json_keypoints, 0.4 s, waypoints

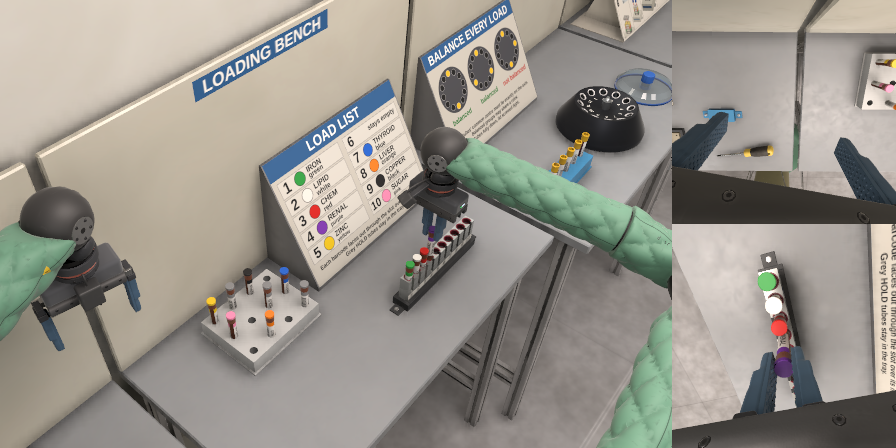R 689 -562 158, 0 0 -100, 98 21 0, 17. L 733 100 328, 0 0 -100, 0 -100 0, 110. Camera 20 192 1142, 57 -43 -70, -60 -80 0
{"right": {"points": [689.1, -562.7, 277.8, 671.2, -566.3, 157.8, 707.0, -558.6, 157.9]}, "left": {"points": [733.1, 100.0, 448.5, 732.9, 35.2, 328.4, 732.9, 165.2, 328.6]}}

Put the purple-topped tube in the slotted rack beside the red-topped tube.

{"right": {"points": [689.8, -563.3, 234.7, 676.4, -565.8, 114.7, 703.2, -560.0, 114.7]}, "left": {"points": [732.9, 100.0, 448.5, 732.9, 35.2, 328.4, 732.9, 165.2, 328.7]}}
